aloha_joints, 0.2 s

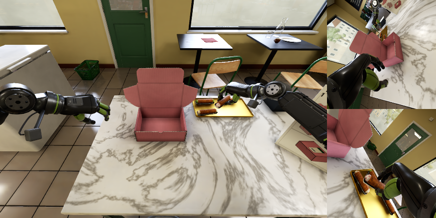R joints 60 56 -55 79 95 -42 -34, 624 -301 122, 33 14 -93, 71 62 34, 23, tips 15 24 124, 24 62 125, 6 62 125, -10 41 58, -22 40 52. L joints 58 79 -52 120 100 -51 -36, 436 251 176, 31 -5 -95, -38 91 -17, 34, tips 15 -22 125, 24 -71 126, 6 -71 125, -10 -40 66, -22 -39 60. Torso joints 375. Base. Camera 105 1 548, 72 1 -69, 1 -100 0
[1.021, 1.386, -0.910, 2.099, 1.752, -0.888, -0.624, 0.35, 0.015, -0.022, 0.125, 0.024, -0.071, 0.126, 0.006, -0.071, 0.125, -0.010, -0.040, 0.066, -0.022, -0.039, 0.060, 1.049, 0.981, -0.963, 1.387, 1.661, -0.737, -0.598, 0.24, 0.015, 0.024, 0.124, 0.024, 0.062, 0.125, 0.006, 0.062, 0.125, -0.010, 0.041, 0.058, -0.022, 0.040, 0.052, 0.375, 0.000, 0.000, 0.000]

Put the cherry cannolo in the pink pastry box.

[1.021, 1.386, -0.910, 2.098, 1.752, -0.888, -0.623, 0.35, 0.015, -0.022, 0.125, 0.024, -0.071, 0.126, 0.006, -0.071, 0.125, -0.010, -0.040, 0.066, -0.021, -0.039, 0.060, 1.022, 0.965, -0.919, 1.449, 1.795, -0.848, -0.783, 0.08, 0.016, 0.039, 0.121, 0.022, 0.055, 0.123, 0.006, 0.056, 0.123, -0.010, 0.042, 0.056, -0.021, 0.041, 0.052, 0.375, 0.000, 0.000, 0.000]
